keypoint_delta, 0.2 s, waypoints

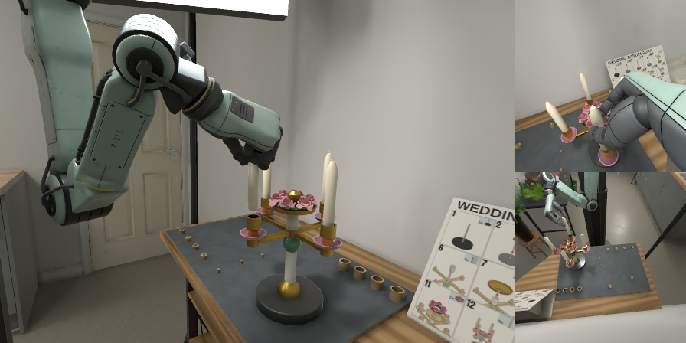R -4 67 516, 3 71 71, 100 0 -4, 7, tips 20 37 148, 21 72 150, 9 54 76, -14 52 67. Base. Camera 1277, 0 18 98, 100 -3 0

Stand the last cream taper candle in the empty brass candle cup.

R501509497507500500493500501t501509498i501490497m500499500r500500500 B500500500
